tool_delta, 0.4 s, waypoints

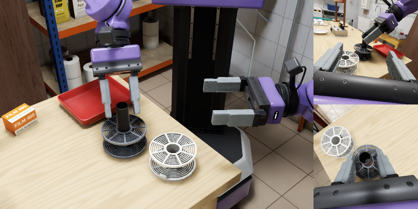R -70 448 571, 13 77 -63, -98 -1 -21, 45. L 109 427 573, -100 -2 -5, -5 0 100, 94. Camera 539, 0 61 80, 100 1 0

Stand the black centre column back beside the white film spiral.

R503506463500500500549 L499499499500500500500
